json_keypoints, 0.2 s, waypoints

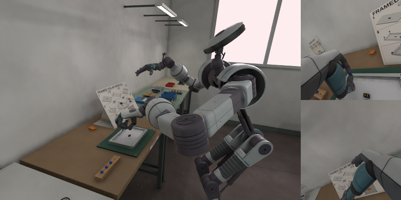R 609 -338 1165, 49 76 -43, 82 -57 -9, 119, tips 21 -14 152, 30 130 154, 6 130 155. L 711 117 884, 32 -5 -95, -93 -22 -30, 1, tips 24 -42 133, 27 -71 135, 9 -56 79. Camera 549 1076 1385, 0 -95 -30, -100 -1 4
{"right": {"points": [551.0, -429.5, 1216.9, 552.7, -298.5, 1171.5, 666.1, -377.9, 1159.4], "thumb": [21.3, -13.5, 151.9], "index": [29.9, 129.6, 153.6], "middle": [5.7, 130.2, 154.5]}, "left": {"points": [673.2, 122.7, 998.0, 701.9, 115.0, 881.3, 721.0, 119.5, 887.5], "thumb": [23.9, -42.2, 133.0], "index": [27.4, -70.8, 135.4], "middle": [8.9, -55.7, 78.8]}}

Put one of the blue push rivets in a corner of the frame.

{"right": {"points": [550.9, -429.8, 1216.7, 552.5, -298.7, 1171.4, 666.0, -378.0, 1159.3], "thumb": [21.2, -13.5, 151.9]}, "left": {"points": [676.6, 71.4, 997.2, 700.8, 62.3, 879.5, 719.6, 66.7, 884.8], "thumb": [24.2, -46.4, 131.7], "index": [28.0, -66.3, 133.5], "middle": [8.9, -55.7, 78.7]}}
